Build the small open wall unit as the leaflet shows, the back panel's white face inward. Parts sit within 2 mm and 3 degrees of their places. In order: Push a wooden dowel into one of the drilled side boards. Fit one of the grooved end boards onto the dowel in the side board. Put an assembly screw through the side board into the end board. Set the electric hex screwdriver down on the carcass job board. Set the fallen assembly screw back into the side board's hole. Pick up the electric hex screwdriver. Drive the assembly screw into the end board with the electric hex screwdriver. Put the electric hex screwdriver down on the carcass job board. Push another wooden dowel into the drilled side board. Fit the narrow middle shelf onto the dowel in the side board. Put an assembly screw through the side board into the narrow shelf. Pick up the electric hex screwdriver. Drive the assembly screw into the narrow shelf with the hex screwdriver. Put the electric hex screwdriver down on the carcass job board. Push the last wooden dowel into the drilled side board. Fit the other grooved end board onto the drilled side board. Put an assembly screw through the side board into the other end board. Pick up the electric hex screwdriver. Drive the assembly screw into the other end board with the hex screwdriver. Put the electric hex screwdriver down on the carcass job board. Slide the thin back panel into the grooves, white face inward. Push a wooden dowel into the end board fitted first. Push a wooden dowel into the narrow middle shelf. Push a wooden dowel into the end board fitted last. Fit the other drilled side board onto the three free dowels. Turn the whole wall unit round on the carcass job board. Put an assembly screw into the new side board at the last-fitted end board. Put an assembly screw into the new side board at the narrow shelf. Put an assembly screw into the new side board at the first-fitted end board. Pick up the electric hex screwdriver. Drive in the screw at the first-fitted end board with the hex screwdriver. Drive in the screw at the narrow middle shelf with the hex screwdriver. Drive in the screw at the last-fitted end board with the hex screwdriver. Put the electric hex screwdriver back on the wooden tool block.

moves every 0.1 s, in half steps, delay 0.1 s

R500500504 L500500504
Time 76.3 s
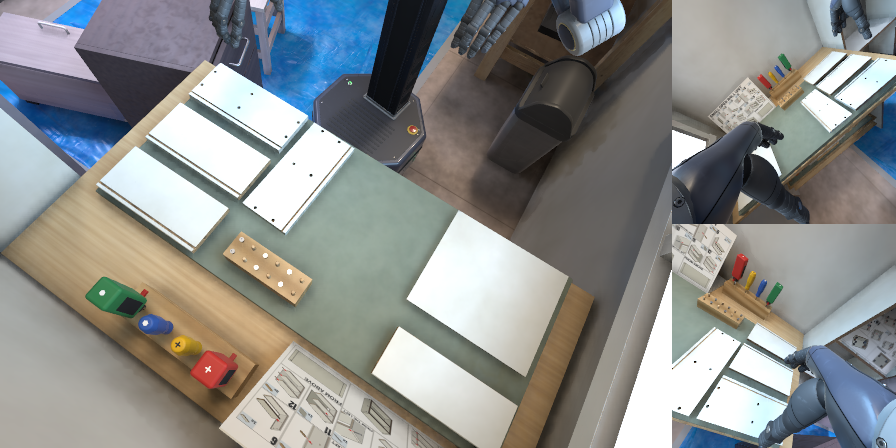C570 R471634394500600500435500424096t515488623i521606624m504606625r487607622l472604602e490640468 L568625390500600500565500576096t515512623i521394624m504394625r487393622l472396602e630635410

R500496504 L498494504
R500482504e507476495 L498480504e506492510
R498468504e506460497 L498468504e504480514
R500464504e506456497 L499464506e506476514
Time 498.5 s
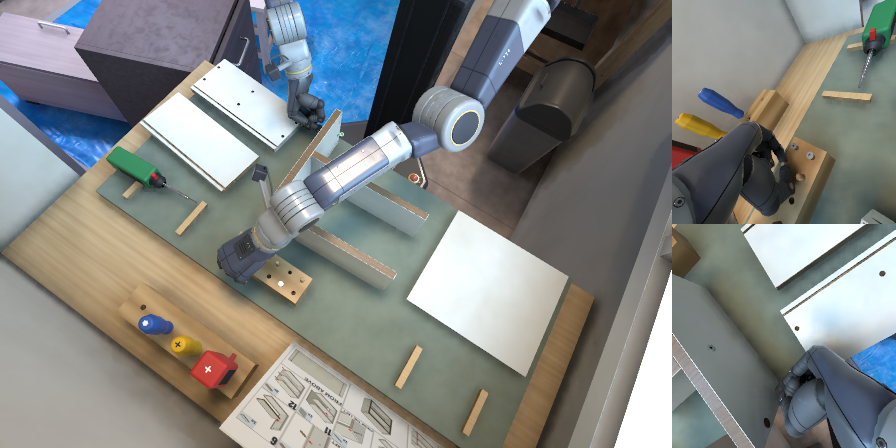C570 R504695380575550456442582495000t521544580i517548625m506543575r490540567l477539559e456650480 L464695299500600500591500542000t518465606i519446608m506456568r490460560l479461555e551637350

L496500500t500496499m500500497r500499498l500499498
L496494498
L496490498
L495484497m500499499r499499499l500499499
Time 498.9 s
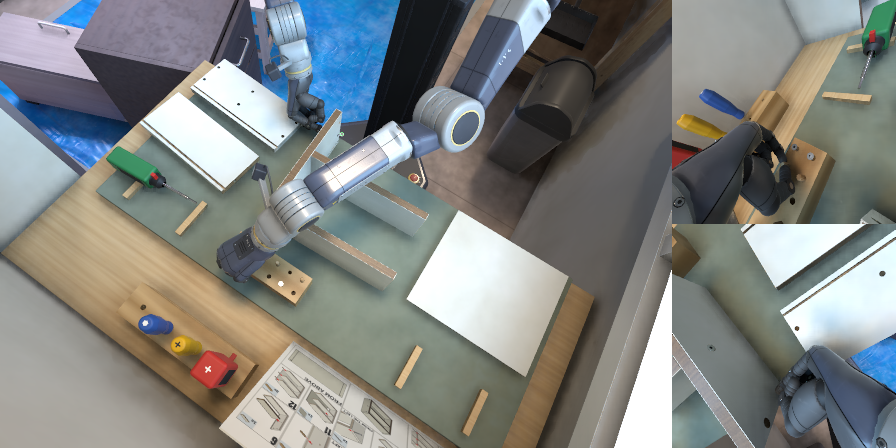C570 R504695380575550456442582495000t521544580i517548625m506543575r490540567l477539559e456650480 L465694299500600500591500542000t518464606i519446608m506456565r490459558l479460553e552637350

L494480499
L496470498502498501500
L499460497504496500500
L505444496509492500500e526494477
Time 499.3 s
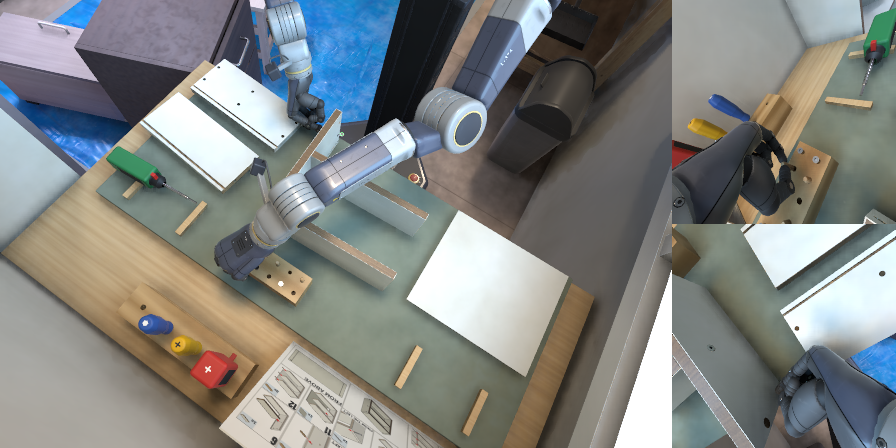C570 R504695380575550456442582495000t521544580i517548625m506543575r490540567l477539559e456650480 L464688299500600500590500543000t518464606i519446608m506455564r490459557l478459552e552637349

L508426493513486500500
L518422500518480500500
L527428512521478502500
L540452532524476501500
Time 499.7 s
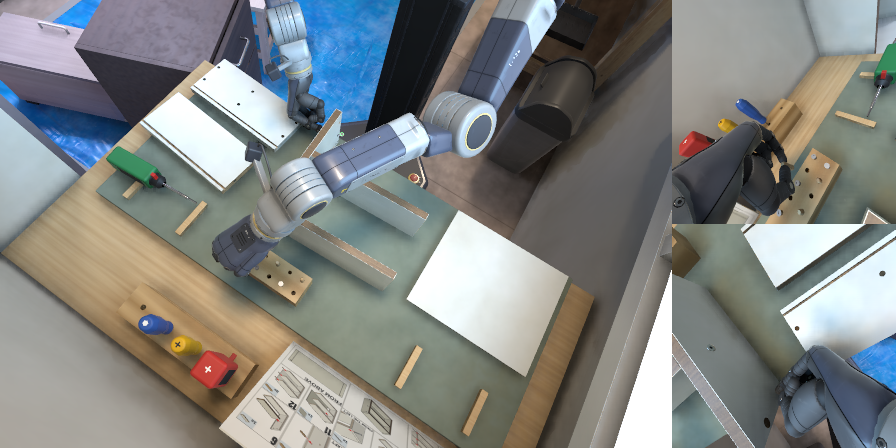C570 R504695380575550456442582495000t521544580i517548625m506543575r490540567l477539559e456650480 L468670300498599511584496554000t518464606i519446608m506455564r490459557l478459552e556634344

L551476554524476501500
L562490567526474502500
L566498573527474501500
L566502576527474501500e563558535
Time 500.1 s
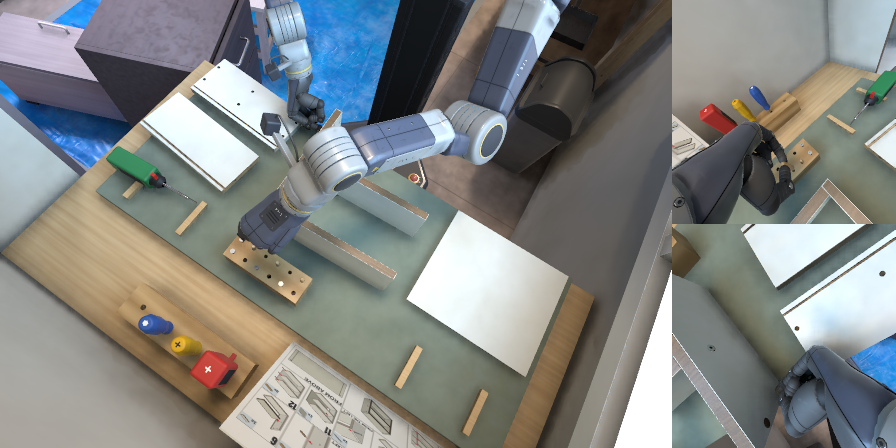C570 R504695380575550456442582495000t521544580i517548625m506543575r490540567l477539559e456650480 L481664313491596528572487568000t518464606i519446608m506455564r490459557l478459552e567646349

L565502577529474501500e560556541
L565502577529474501500e555554549
L566502576527474501500
L568502577527474501500
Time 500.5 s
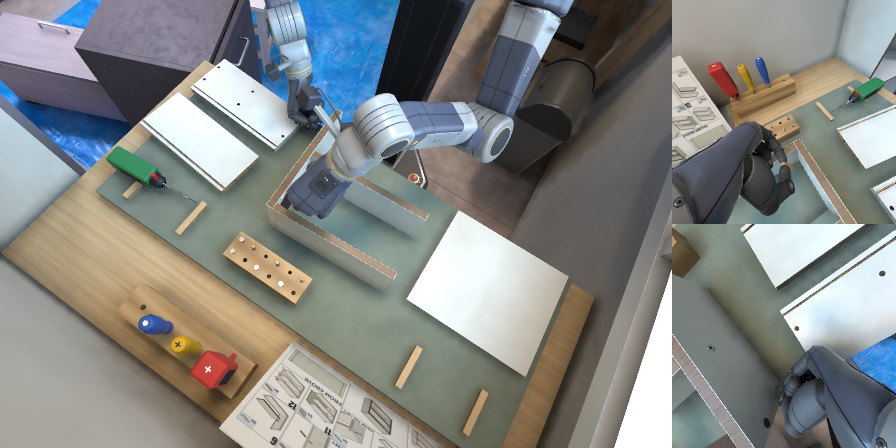C570 R504695381575550456442582495000t521544580i517548625m506543575r490540567l477539559e456650480 L496663331481588543558474577000t518464606i519446608m506455564r490459557l478459552e577657360

L567502578527474501500
L565502577527474501500
L565502577527474501500
L564502576527476501500
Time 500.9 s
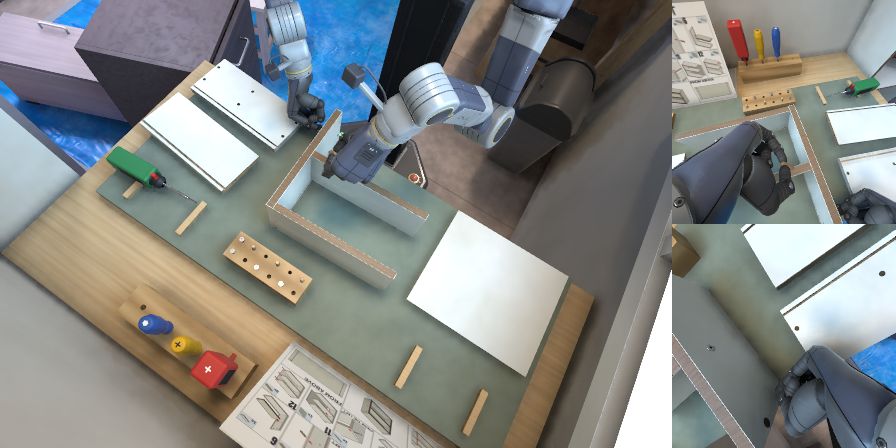C570 R504695381575550456442582495000t521544580i517548625m506543575r490540567l477539559e456650480 L511662348468578554542460582000t518464606i519446608m506455564r490459557l478459552e584666376

L561504573529476501500
L548514559529474501500
L532524542527474501500
L516532525526476502500
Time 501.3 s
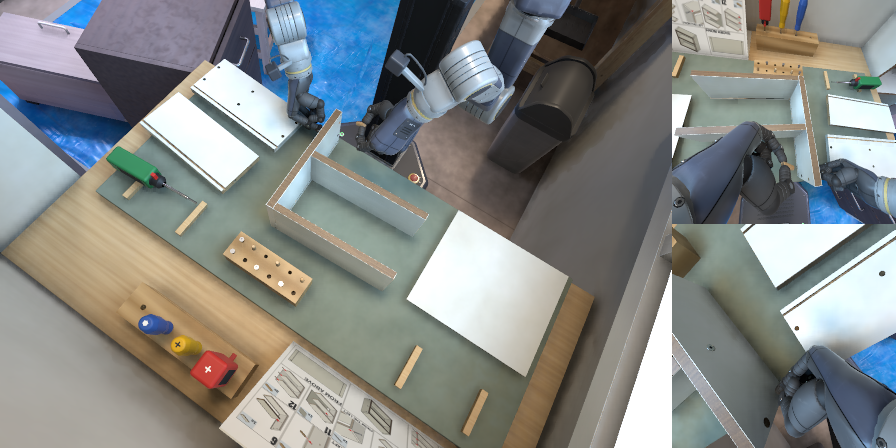C570 R504695381575550456442582495000t521544580i517548625m506543575r490540567l477539559e456650480 L522662362456567560528447580000t518464606i519446608m506455564r490459557l478459552e589669391

L505540512526476502500
L499542506527474501500
L499542506525474500500
L499542506524474501500
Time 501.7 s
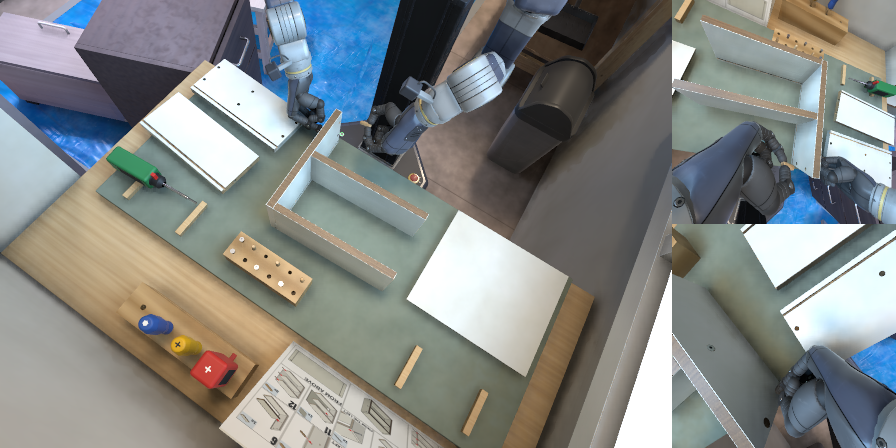C570 R504695381575550456442582495000t521544580i517548625m506543575r490540567l477539559e456650480 L525669366443553563515432572000t518464606i519446608m506455564r490459557l478459552e591669406

L499544506524472501500
L500542509524472501500
L500542509524474501500
L498544508523474503500t501496498r500499500
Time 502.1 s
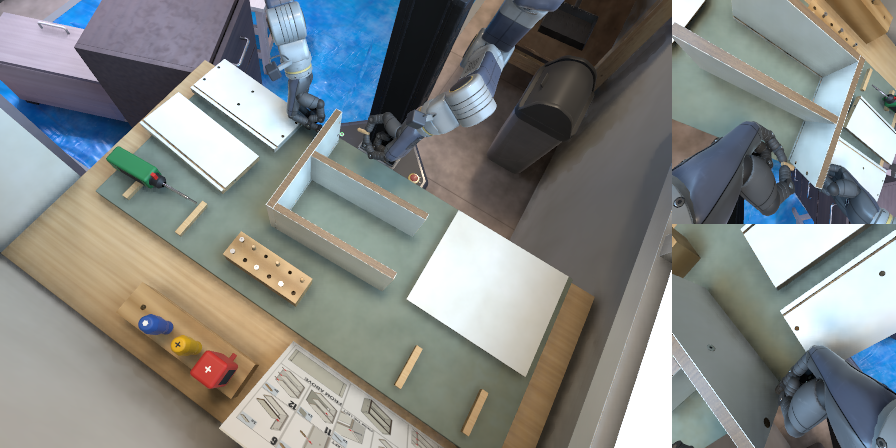C570 R504695381575550456442582495000t521544580i517548625m506543575r490540567l477539559e456650480 L525679368428539557501418557000t518464606i519446608m506455564r490459557l478459552e592666421

L495548509521476502500e486484549
L489554512518480500500
L481562515513486500500
L475556516
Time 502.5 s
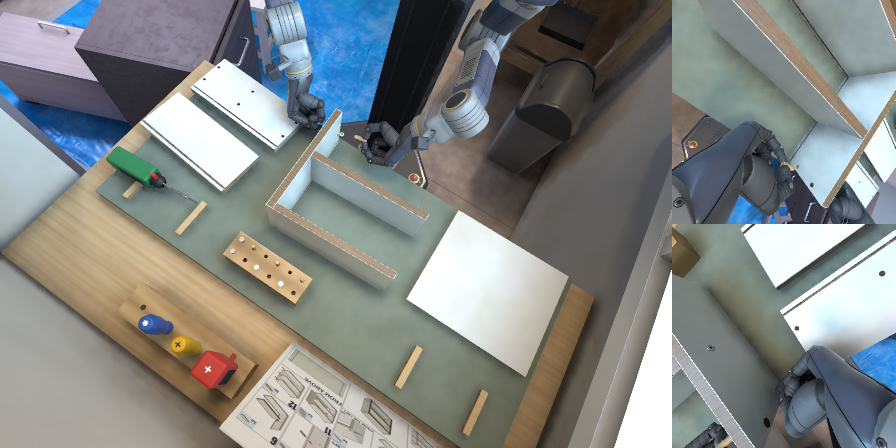C570 R504695381574550456442582495000t521544580i517548625m506543575r490540567l477539559e456650480 L523689370418529550495410544000t518464606i519446608m506455564r490458557l478459552e591663430

L474542516
L477524513
L483510507
L489504503
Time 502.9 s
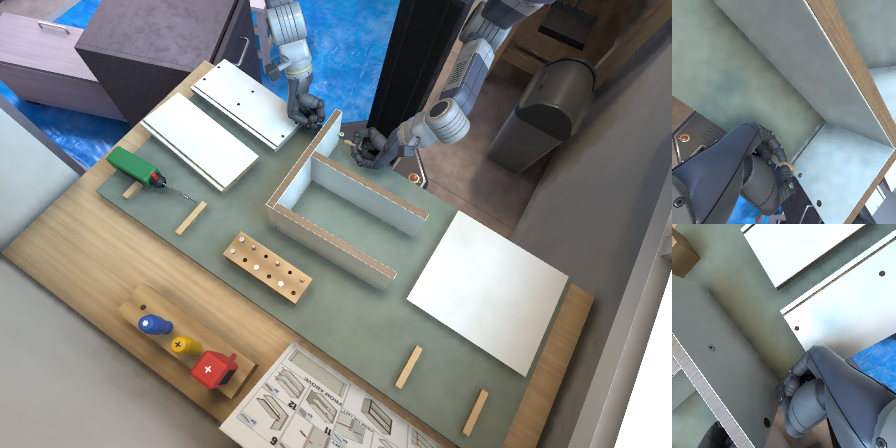C570 R504695381574550456442582495000t521544580i517548625m506543575r490540567l477539559e456650480 L519696373417528549494409542000t518464606i519446608m506455564r490458557l478459552e591663431

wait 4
L496502500
hold
hold
R497504501 L495500502
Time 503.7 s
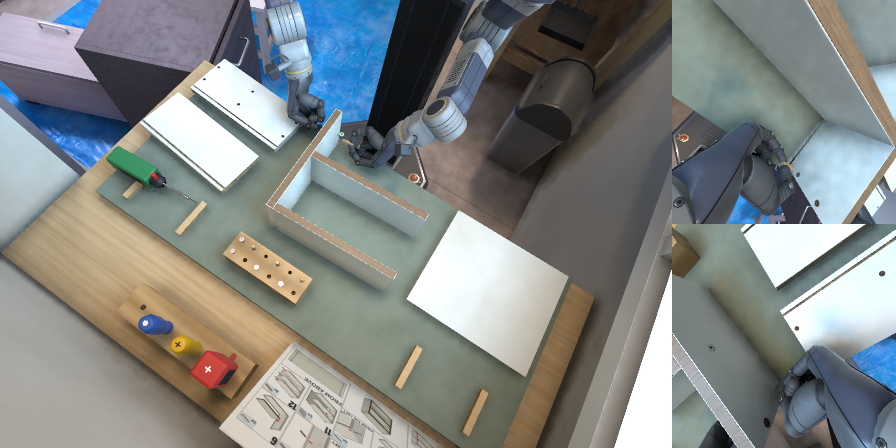C570 R504695381575550456442582495000t521544580i517548625m506543575r490540567l477539559e456650480 L518696373417528549494410542000t518464606i519446608m506455564r490458557l478459552e591663431

R500504500 L493500505502500501500
R502504501 L489500508
R502504501 L488500510
L489502508
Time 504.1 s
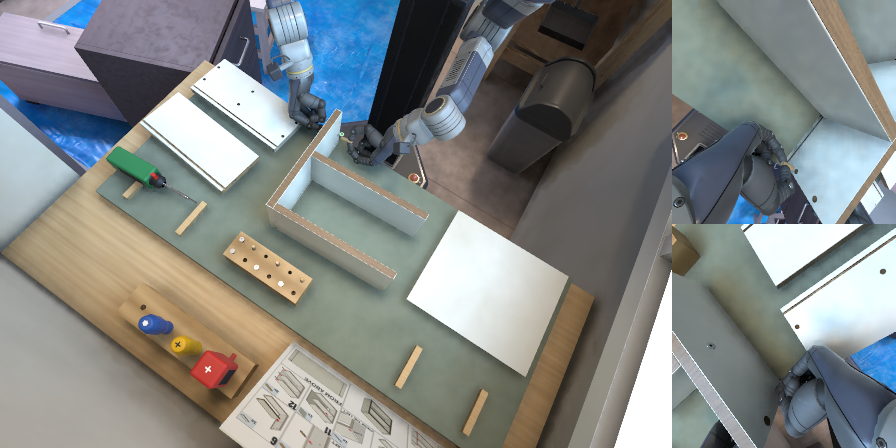C570 R505695381574550456442582495000t521544580i517548625m506543575r490540567l477539559e456651480 L517696375417527549495409542000t518464606i519446608m506455564r490458557l478459552e592662432

L491502504
L492502503
hold
L496504498
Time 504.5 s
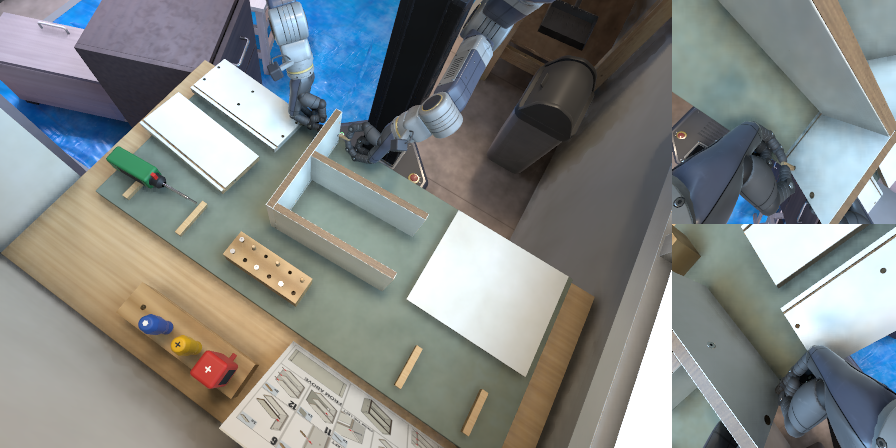C570 R505695381575550456442582495000t521544580i517548625m506543575r490540567l477539559e456651480 L516696376417527549495409542000t518464606i519446608m506455564r490458557l478459552e592662432

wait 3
L496502500
R498504499 L493502501
L490504502
R498504499 L489504503
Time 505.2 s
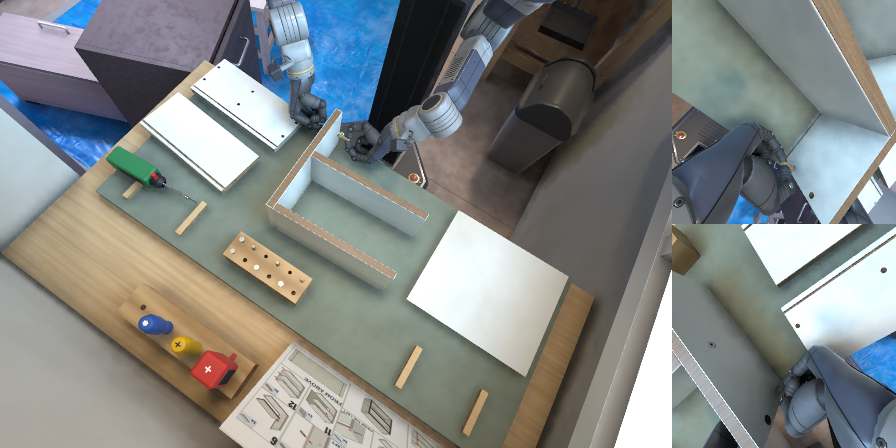C570 R505695380575550456442582495000t521544580i517548625m506543575r490540567l477539559e456651480 L516696376417527549495409542000t518464606i519446608m506455564r490458557l478459552e592662432

L489504503
L489506503502498501500
L489508503
L492510503501500503500
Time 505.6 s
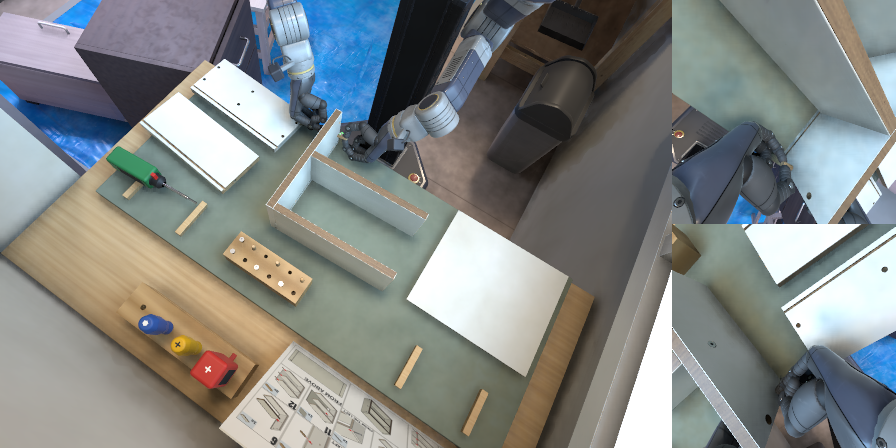C570 R505695380575550456442582495000t521544580i517548625m506543575r490540567l477539559e456651480 L514696377417526549495409541000t518464606i519446608m506455564r490458557l478459552e592662432

hold
L496508500
hold
L495506502
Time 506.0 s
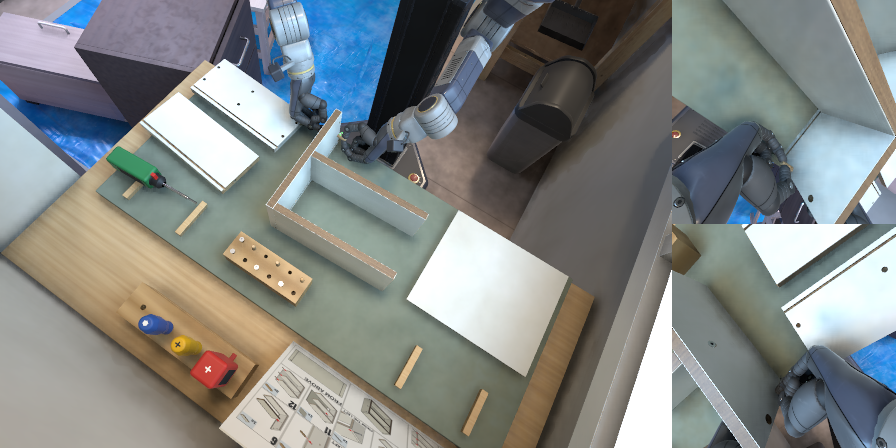C570 R505695380574550456442582495000t521544580i517548625m506543575r490540567l477539559e456651480 L514697377416525549496409541000t518464606i519445608m506455564r490458557l478459552e592662433

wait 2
L492504503
hold
L489502503
hold
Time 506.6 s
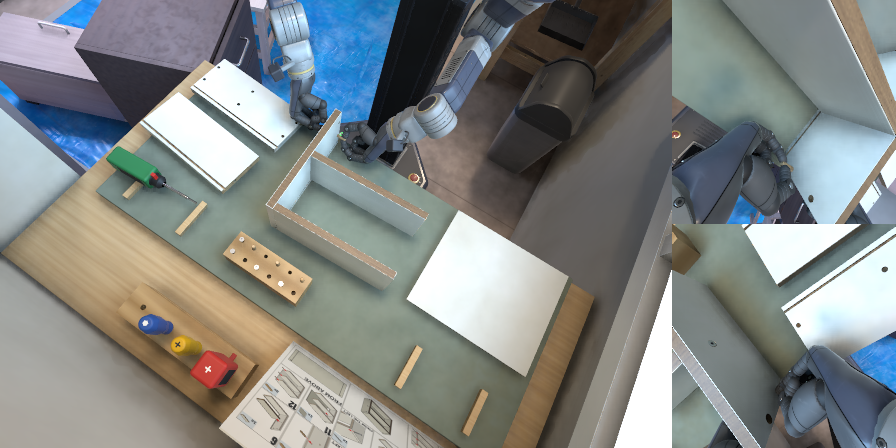C570 R505695380574550456442581495000t521544580i517548625m506543575r490540567l477539559e456651480 L514697377416526549496409541000t518464605i519445608m506455564r490458557l478459552e592662433

hold
hold
L492502503t502496499i501505498
L491502504t502494497i501507496m500500499
L489502503r500499499
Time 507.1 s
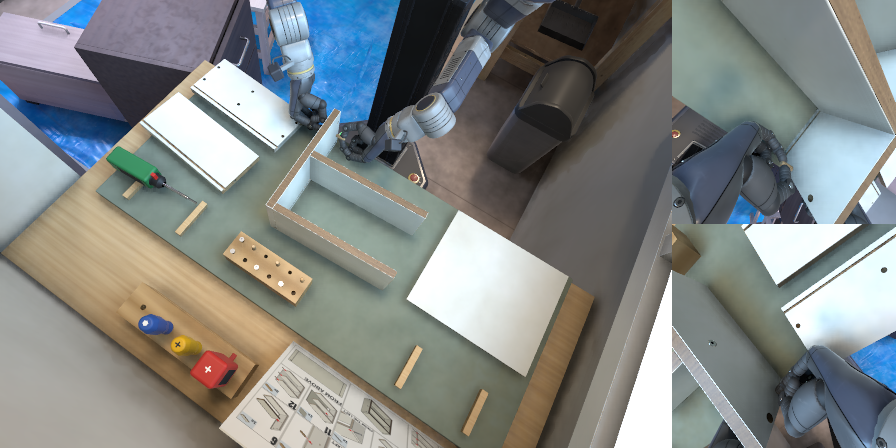C570 R505695380574550456442581495000t521544580i517548625m506543575r490540567l477539559e456651480 L513697377416526549496409541000t518464605i519445608m506455564r490458557l478459552e592662433

Ri500499500 L489502503m500500499
Ll500499499
R500504500501500498500
hold
hold
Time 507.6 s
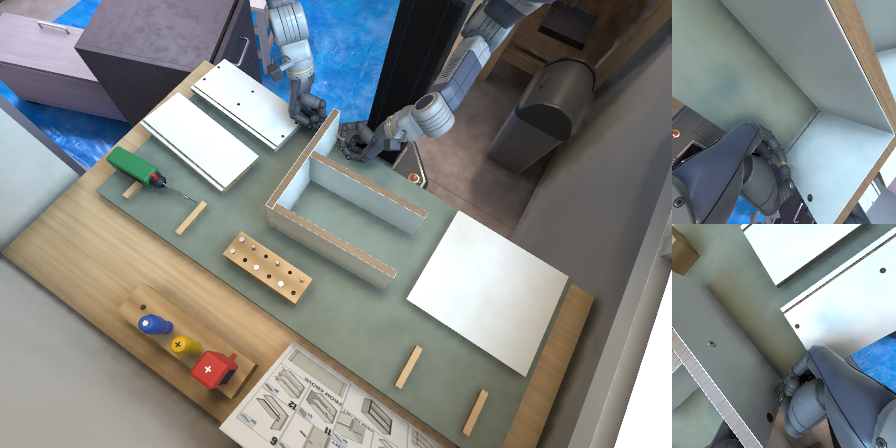C570 R505695381574550456442582496000t521544580i517548625m506543575r490540567l477539559e456651480 L513697378416526549496409541000t518464605i519445608m506455563r490457556l478458551e592662432

Lt501497499i501504498
L495502502t500500499i500501500
L497502501t500502500i500499500
L498502499t500503501i499497500
Ri500498499 Lt500505501i499496500
Lt500502500
R493504501i500497499 L501506498i500497500
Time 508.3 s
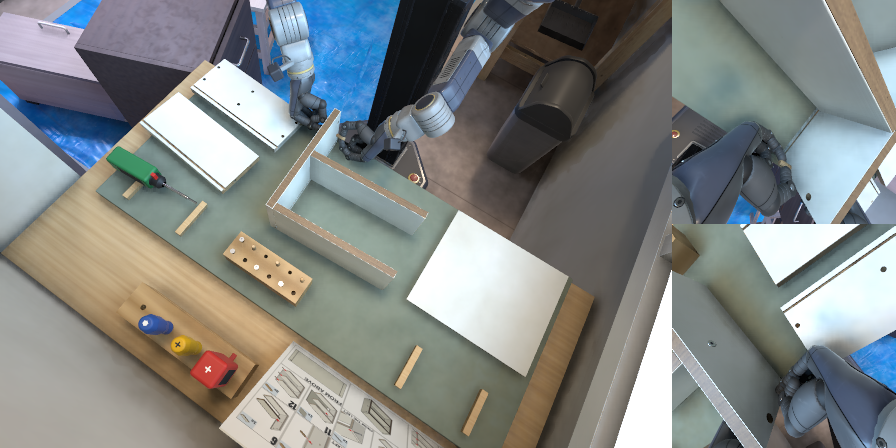C570 R505695381575550456443582496000t521544580i517548624m506543575r490540567l477539559e456651480 L513697378417525549496409541004t518468605i519442608m506455563r490457556l478458551e592662432

R489502503 L505506496t500499500i500497500
R483504507i500499500 L513504489
R479504509i500502501 L521502482i499496499
R485504508 L523502483
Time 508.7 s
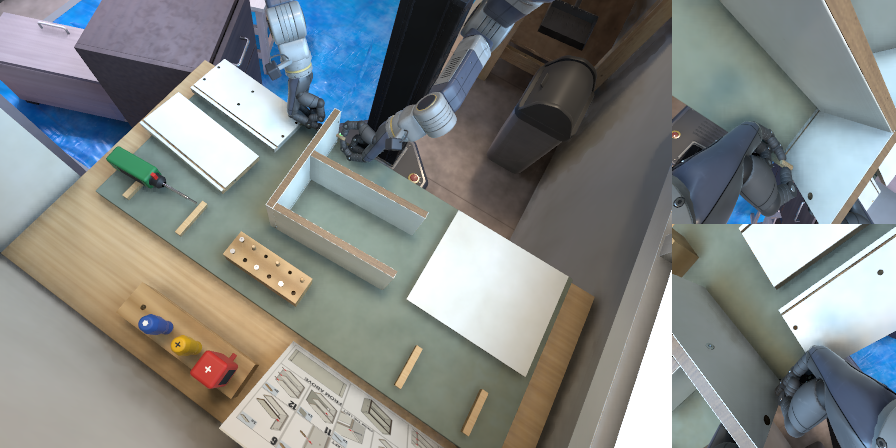C570 R503695381575550456443582496000t521544580i517546624m506543575r490540567l477539559e456650481 L514697377417526549496409541004t518467605i519442608m506455563r490457556l478458551e592662433

L518502487
Rm500501500 L509504491
Li500497501
hold
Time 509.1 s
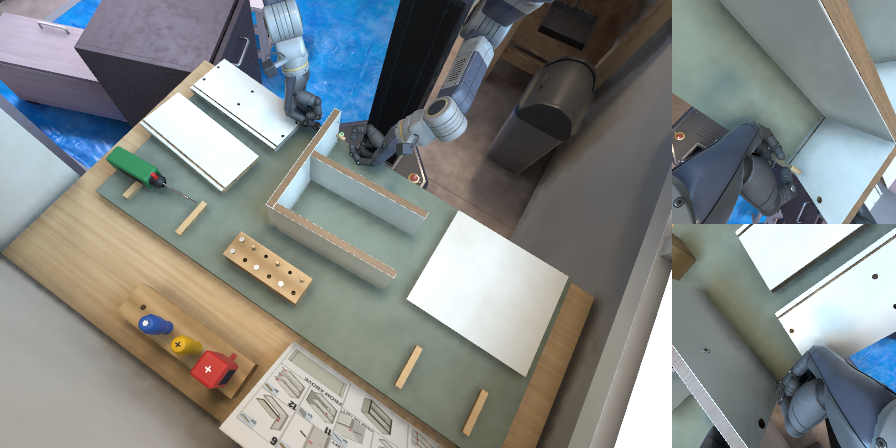C570 R502695382575550456442582496000t521544580i518547624m506543574r490540567l477539559e455649482 L519696375417526549496409541005t518467605i518440607m506455563r490457556l478458551e592662433

hold
L504498493
L511490488i500498502
Rm501501501 L516482483i500499501m500500502r500501501l500501501
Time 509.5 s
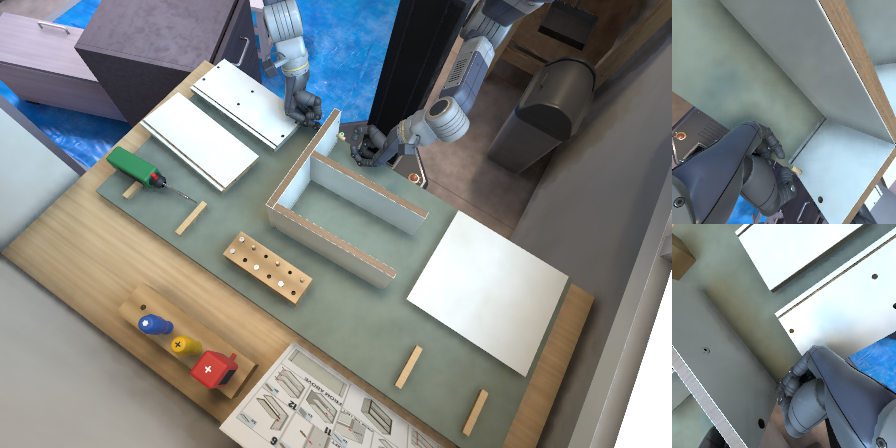C570 R502695382574550456442582496000t521544580i518547624m506543574r490540567l477539559e455649482 L520695373416526549496409541006t518467605i518437608m506455563r490457556l478458551e591662433

L517480484m500501505r500500503l501502504
L516482486t499501501i499501499m500500506r500502506l500501503
Rm500501501 L513486489m500500506r500501503l501502505
L504494493m500500505r500500502
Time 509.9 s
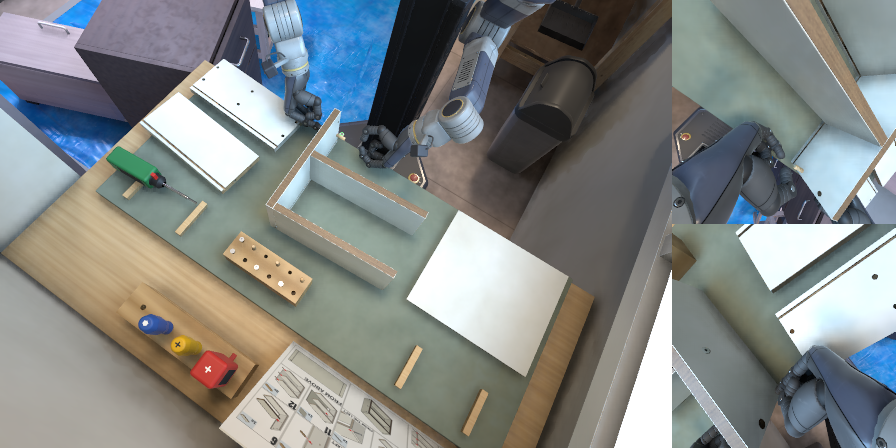C570 R502695382574550456442582496000t521544580i518547624m507544574r490540567l477539559e455649482 L525691370416526549496409541006t518468606i518438608m506456570r490459561l478460555e591663431

Rm499501502 Lm500501504r500500502l501501504
L496502500m500500502l500500502
Lm500500502r500500502l500500502
Rm500501501 Lr500500502
Lt512494502i500495503m499500507r500500502
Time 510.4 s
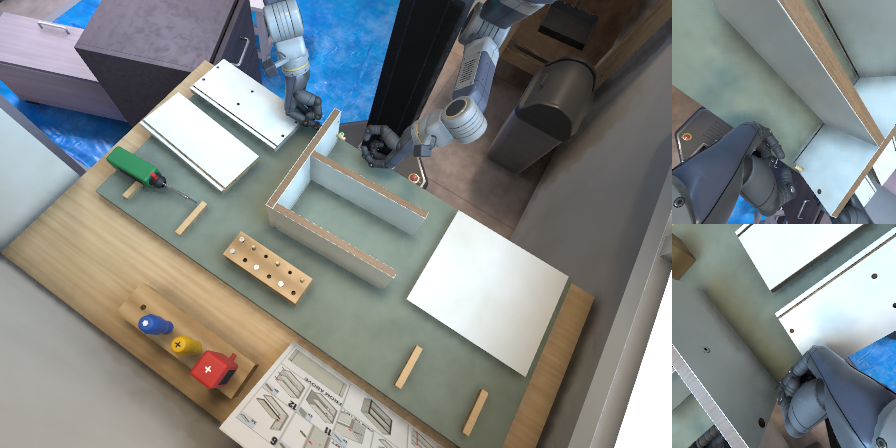C570 R502695382574550456442582496000t521544580i518547624m506544575r490540567l477539559e455649482 L525690370416526549496409541006t517468606i518438608m507456574r490459564l478461559e590663431

Lt534479500i497464510m498489532r500502517l501502505
Lt544462489i504435500m496446550r496476549l497493528
Lt534450475i506435487m497403527r491424548l486458544
Rm500501500 Lt507449468i509462484m500405492r493403516l478424523
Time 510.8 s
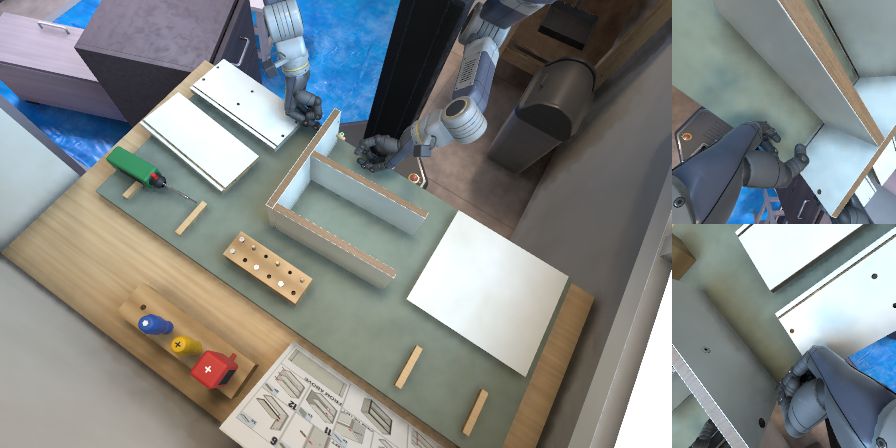C570 R502695382574550456442582496000t521544580i518547624m506544575r490540567l477539559e455649482 L525690371417525549497409541023t565432598i518386616m502402627r486432617l475452592e590663431

Lt491463474i508472482r497427485l485427495
Lt494483485i503489493m502468483r499468482l495468490
Lt495498499i498501502m501479487r499474483l500492494
Lt497515511i493532517m500516499r500499499l501507505
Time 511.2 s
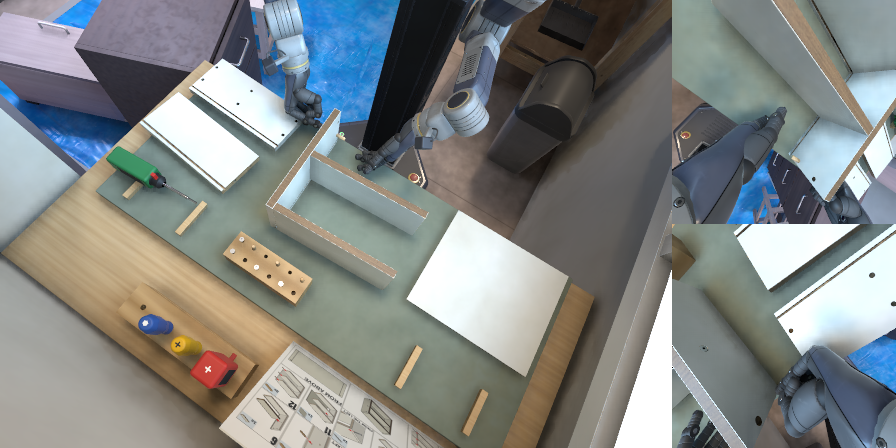C570 R502695383574550456442582495000t521544580i518547624m506544574r490540567l477539559e455649482 L524687372416525549497409541006t560398573i525371610m504382627r484387619l459386593e591663430

Rm500500501 Lt488529516i491558519m501560484r503544496l507537511
Lt477541510i494567510m501570454r506568464l516570492
Lt469542497i499550499m502548453r505557448l515563467
Lt477530495i501523497r503525457l505535461
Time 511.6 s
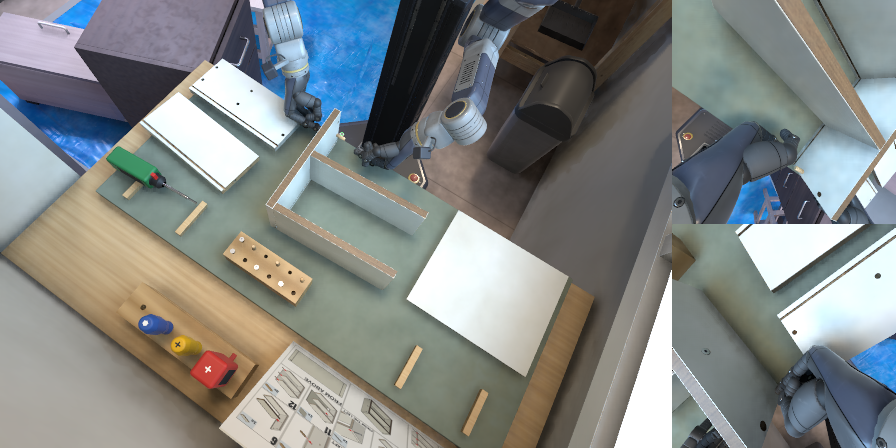C570 R502695382574550456442582496000t521544580i518547624m506544575r490540566l477539559e455649482 L525691370417526549496409541000t535439587i516442627m505455586r489457587l473454586e590663431

Lt487515496l503507476
Lt496505498i500502499m500501494r500501493l503500490
Rm499500500 Lt497503497i500502500m500500495r500499496l501499495
R495504497 L494508499499500497500i500503499
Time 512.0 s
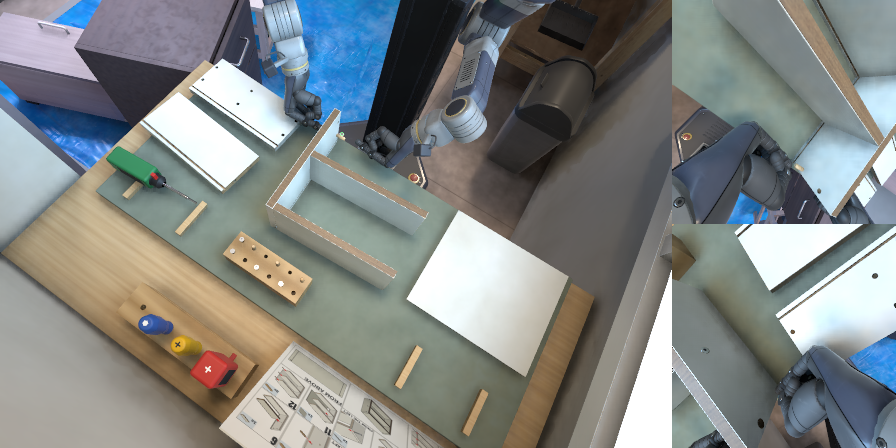C570 R502695382575550456442582496000t521544580i518547624m506544575r490540566l477539559e455649482 L525690370416526549496409541000t523455582i517449625m506457575r490460567l477461561e590663431

L490514502497500492500l501500499
R494504499500498500500 L488518505495500488500i500503499
Rm501500500 L488520505493500487500
L489520503494500490500
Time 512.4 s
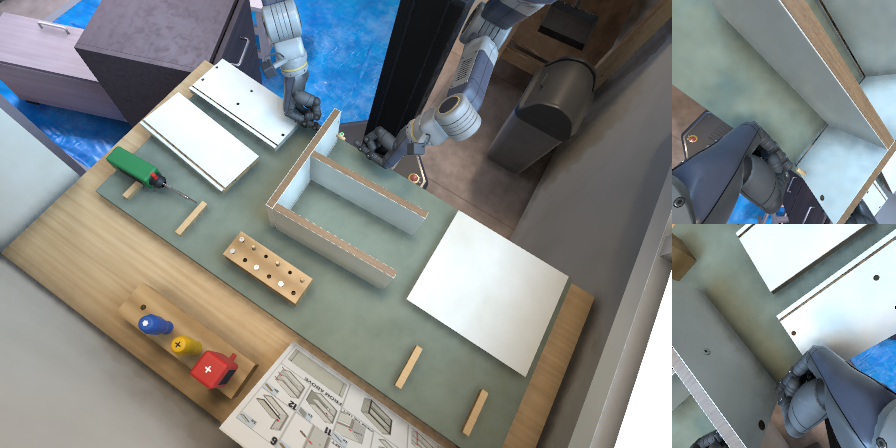C570 R501695382575550457442582495000t521544580i518547624m506544575r490540566l477539559e455649482 L524694371419533548490411544000t521456580i517452624m506456574r490459566l478461560e592663431

R496504500 L492516503496498491500
hold
L495504502
hold
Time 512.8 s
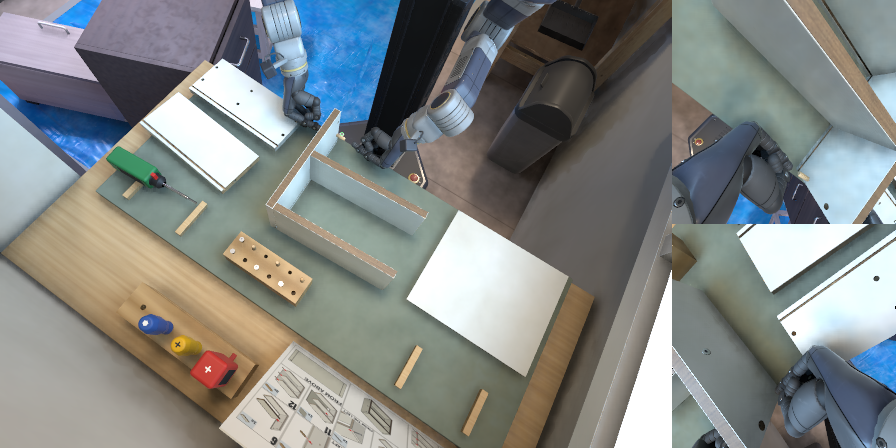C570 R501695382575550457442582495000t521544580i518547624m506544575r490540566l477539559e455649482 L523695372420537546486412546000t521456580i517452624m506456574r490459566l478461560e592662431

hold
hold
R498504499m500500499 L493504501
R502504496r499500500 L491502504
R507504495
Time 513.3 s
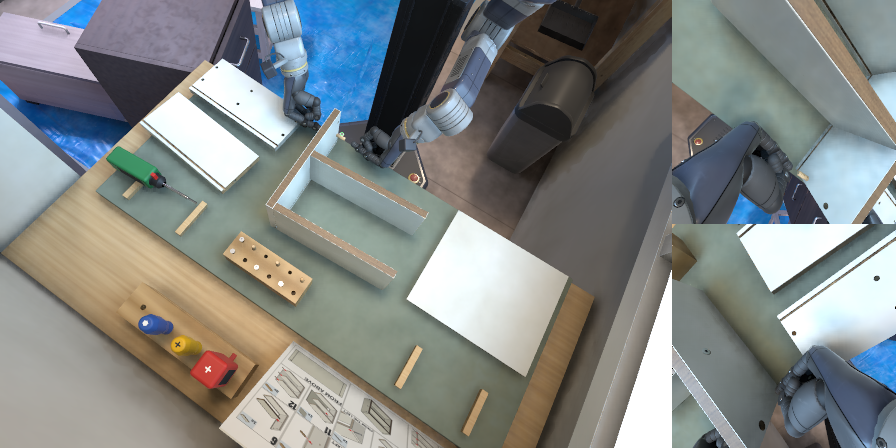C570 R502695382575550457442581495000t521544580i518547624m506544574r490540566l477539559e455649481 L522695372420537546486412546000t521456580i517452624m506456574r490459566l478461560e593662431

R511504497 L492502503
R509504496m500500501 L488504505
R506504497 L485504508
R504504497r501500500 L482504509
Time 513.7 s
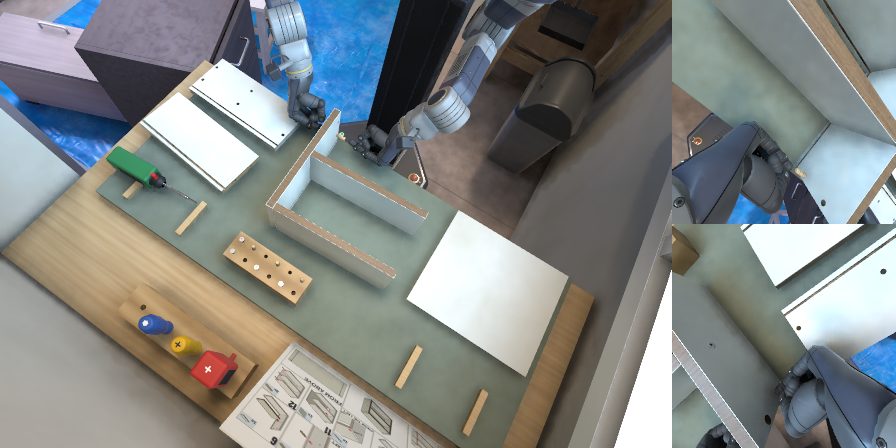C570 R504695381575550457442582495000t521544580i518547624m506544574r489540566l477539559e456650480 L521695373420537546486412546000t521456580i517452624m506456574r490459566l478461560e593662432

R504502497 L480502508
R504504497 L480502508
R504504497 L482502509i500499500
R509504496 L477502513
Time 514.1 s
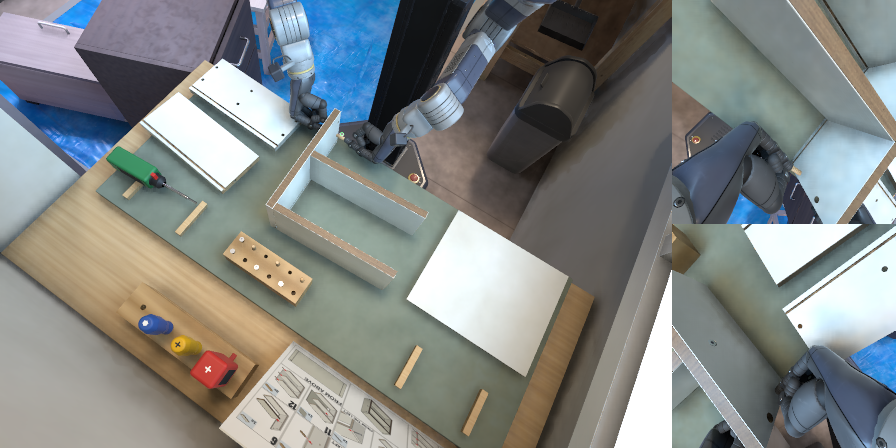C570 R505695381574551456442581496000t521544580i518548624m506544575r490540566l477539559e456651479 L518695374420538546485413546000t521456580i517452624m506456574r490459566l478461560e594662431

R512504495i499501500 L473502517i500500501
R514504494 L470502518i499497501
R517504493 L469504520i500501500
R520504492i499502501 L471504521
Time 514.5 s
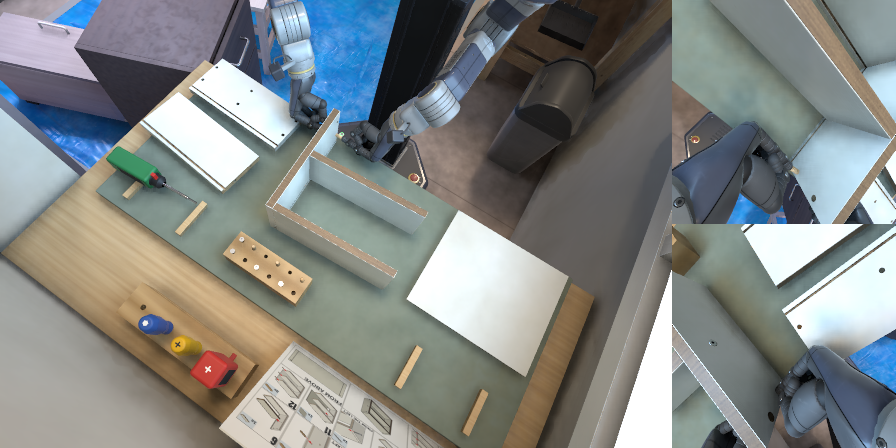C570 R505695380573552456441581496000t521544580i517548624m506544575r490540566l477539559e456651479 L517696375419539545484413547000t521456580i517452624m506456574r490459566l478461560e594662431

hold
L477502517
Ri500499500 L482502513
R516508495i500498499 L489504508
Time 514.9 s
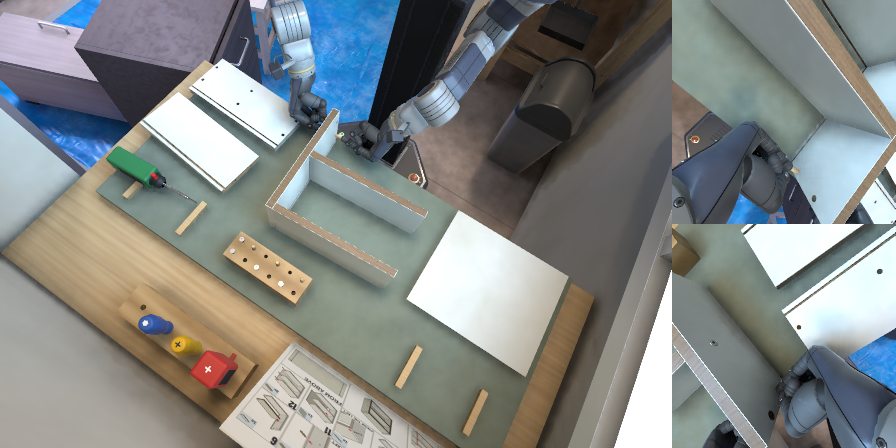C570 R505695381573552456441581496000t521544580i517550625m506544575r490540566l477539559e456651479 L517695375419538545485413547000t521456580i517452625m506456574r490459566l478461560e594662431

R509508496 L496504503
R501508498 L507504495
R494504503i500499500 L517502489
R483504507 L522502484
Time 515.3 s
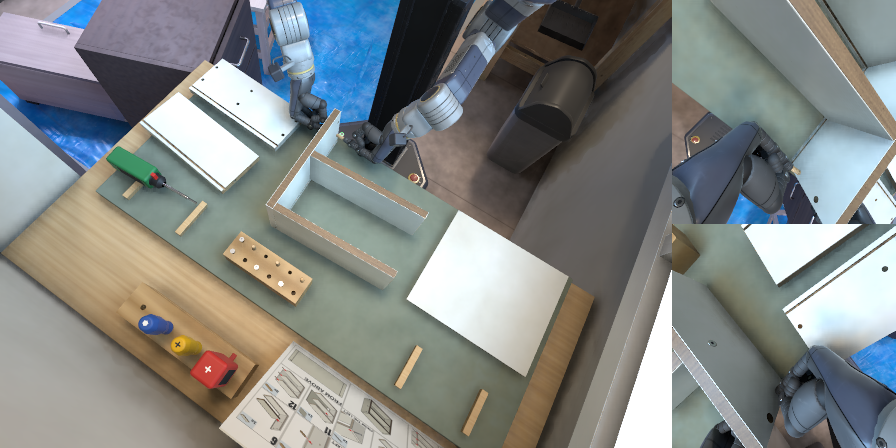C570 R505695381575550457442582495000t521544580i517546624m506544575r490540566l477539559e456651480 L520696374420537546486412546000t521456580i517452624m506456574r490459566l478461560e593662431

R477504510e491494500 L523502483
R478504511i500501500 L513502489
R485504508
hold
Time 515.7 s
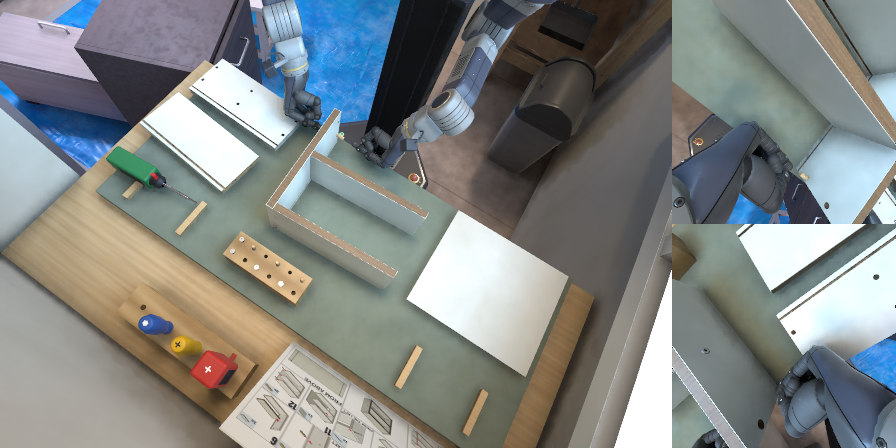C570 R501695383575550457442582495000t521544580i518545624m506543574r490540566l477539559e454648482 L523695372420537546486412546000t521456580i517452624m506456574r490459566l478461560e593662432

hold
R493504501
Rr499500500
R495502502i500502501 L496502498
R490490506 L503498495498502499500
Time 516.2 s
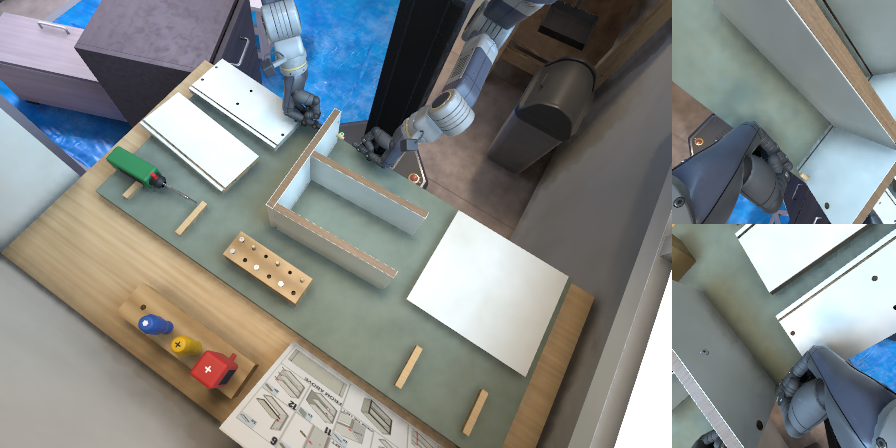C570 R501695383575550457442581495000t521544580i518545624m506543574r490540566l477539559e454648482 L523695372420537546486412546000t521456580i517452624m506456574r490459566l478461560e593662431

R484474509500498500500 L509488491495504497500
R478458511498496504500i499501500 L510470489488508496500
R476450512497492510500 L511452488484514496500
R478454511498486517500 L508438489479520493500
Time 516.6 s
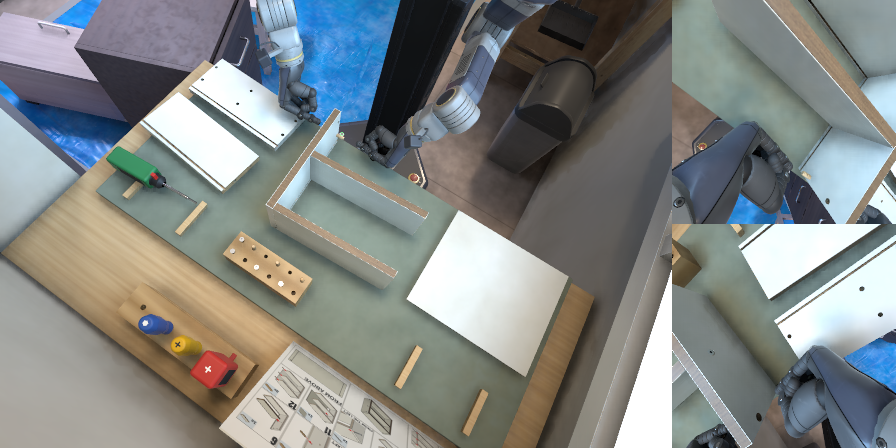C570 R498687385574552458440580494000t521544580i517546624m506544575r490540566l477539559e451644485 L526690370423542548487416552000t521456580i517452624m506456574r490459566l478461560e593663429

R483462507499480524500 L504428493475522491500
R486468504499478527500 L501426494474522493500
R488470505499476529500i500502501 L498428490474524493500
R488470505497476528500 L496438486472522492500
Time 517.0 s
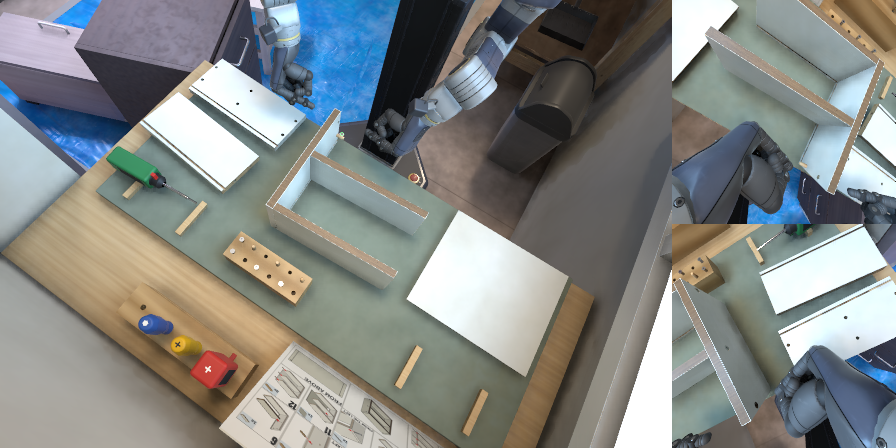C570 R495678387569565468428567483000t521544580i518545624m506544575r490540566l477539559e445640480 L529674368433555550492428569000t521456580i517452624m506456574r490459566l478461560e594667417

R489472503497478528500e465480443 L494452481471518494500
R488472505496478529500 L491466475470518498500
R488472505498476530500 L487476468468516497500
R490472506499478527500 L486482466468514497500
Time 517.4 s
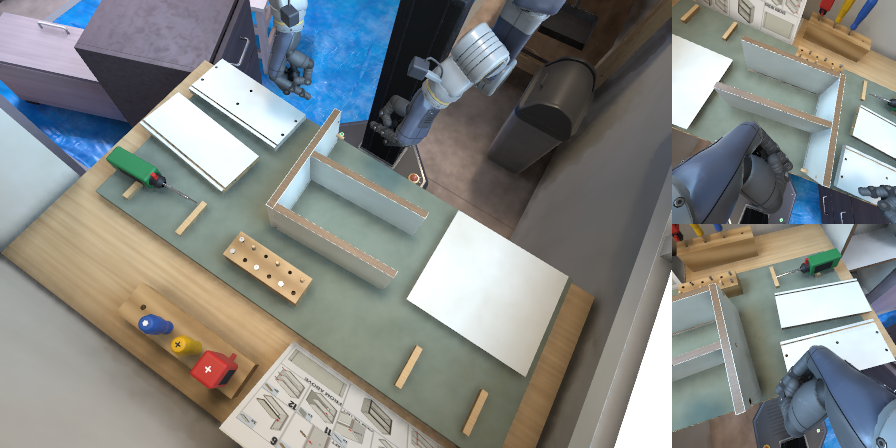C570 R493672388557579477419549467000t521544580i518547624m506544575r490540566l477539559e438633473 L529665363443569544501447585000t521456580i517452624m506456574r490459566l478461560e592669406

R491476504499480524500 L489484465469514499500
R491484504497484519500 L489484465467514498500
R492492503498490512500 L488484467467514498500
L487486468468514497500
